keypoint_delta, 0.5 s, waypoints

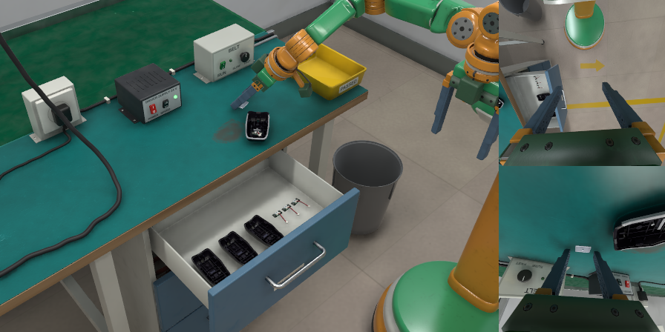R -3 779 1074, -54 79 28, -47 -1 -88, 46. L 375 609 732, 0 100 0, 66 0 -75, 80. Camera 961, 1 68 73, 100 -2 0

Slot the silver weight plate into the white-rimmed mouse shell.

R501503499 L501500500499500500499500500
